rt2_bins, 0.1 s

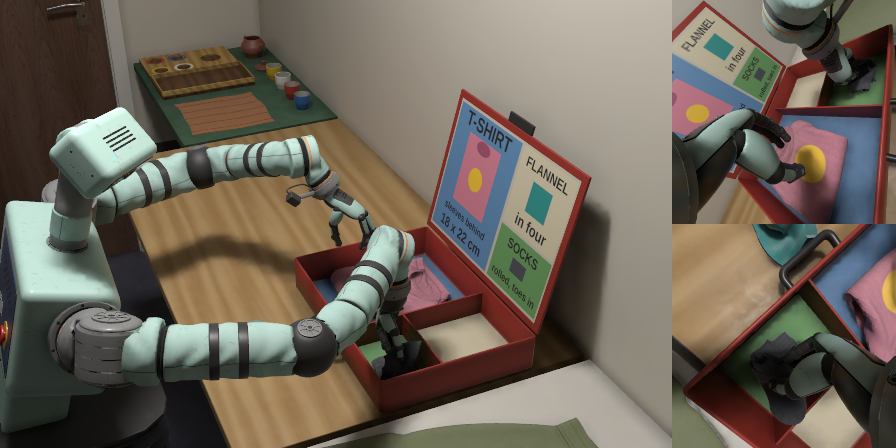R 627 -208 837, 0 -74 -67, 0 67 -74, 8, tips 13 29 105, 18 49 106, 4 50 106. L 638 35 941, 0 0 -100, -82 57 0, 35, tips 13 -16 105, 18 -63 105, 4 -63 105. Base. Camera 60 -1360 1882, 31 80 -51, 93 -38 -2

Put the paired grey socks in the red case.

0 127 130 127 122 127 132 236 128 128 128 128 128 128 128 128 128 128 128 128 128 128 128 145 128 128 128 128 128 128 128 128 128 128 128 128
